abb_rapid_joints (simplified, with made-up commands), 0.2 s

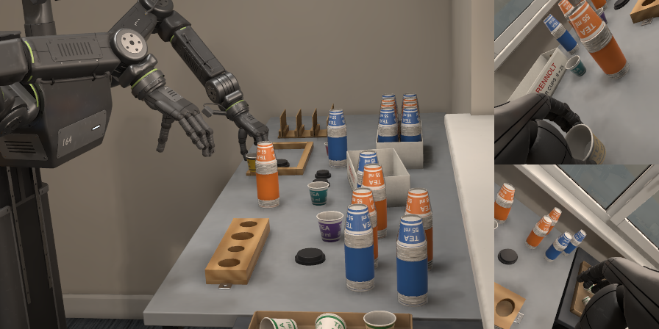R joints 134 59 -119 127 -101 69 -111, 471 -203 274, 0 0 -100, 100 0 0, 81, tips 13 -10 103, 18 89 104, 3 90 105, -11 90 102, -24 88 86. L joints 16 114 -55 126 71 -11 23, 357 414 73, 0 0 -100, -96 27 0, 34, tips 13 -15 105, 20 -62 105, 5 -62 106, -8 -34 52, -18 -33 47. Torso joints 687. Base. Camera 1116 -1492 653, -36 89 -28, 93 36 -7
T_ROB_R: MoveAbsJ [134.4,58.6,-119.4,126.8,-101.1,69.3,-110.6], v10, fine, tool0;
T_ROB_R: g_MoveTo 80.6;
T_ROB_R: Set_thumb [12.6,-10.4,103.3];
T_ROB_R: Set_index [17.7,89.0,104.3];
T_ROB_R: Set_middle [3.3,89.6,105.3];
T_ROB_R: Set_ring [-10.5,89.9,102.2];
T_ROB_R: Set_little [-23.7,87.8,85.8];
T_ROB_L: MoveAbsJ [16.4,113.8,-55.4,125.5,70.5,-10.7,22.6], v10, fine, tool0;
T_ROB_L: g_MoveTo 33.8;
T_ROB_L: Set_thumb [12.7,-15.5,104.7];
T_ROB_L: Set_index [19.9,-61.9,105.3];
T_ROB_L: Set_middle [5.1,-61.9,105.6];
T_ROB_L: Set_ring [-8.2,-34.4,51.7];
T_ROB_L: Set_little [-18.1,-33.0,46.7];
Set_torso [687.1];
Set_base [0.0,0.0,0.0];

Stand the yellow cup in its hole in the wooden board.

T_ROB_L: MoveAbsJ [16.7,103.5,-41.4,122.8,72.7,-26.9,22.8], v300, fine, tool0;
T_ROB_L: g_MoveTo 31.4;
T_ROB_L: Set_thumb [12.7,-17.1,104.7];
T_ROB_L: Set_index [19.8,-60.5,105.2];
T_ROB_L: Set_middle [5.1,-60.6,105.1];
T_ROB_L: Set_ring [-8.2,-34.3,52.7];
T_ROB_L: Set_little [-18.1,-33.0,48.0];
